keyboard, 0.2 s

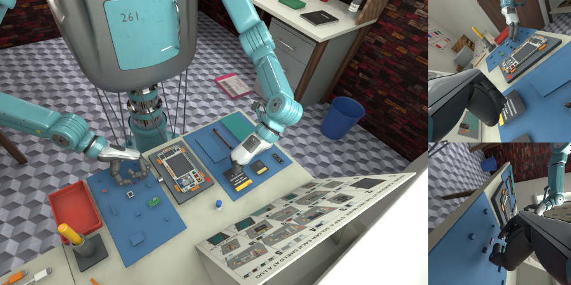R -172 624 339, 28 80 -53, 91 -5 41, 7, tips 18 31 106, 18 63 108, 6 43 74. L 122 589 381, 0 100 -1, 76 1 65, 0, tips 21 -44 80, 17 -47 124, 6 -44 74. Base. Camera 641, 7 77 63, 100 -9 0

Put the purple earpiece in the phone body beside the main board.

R> r1 i4 e7 l1
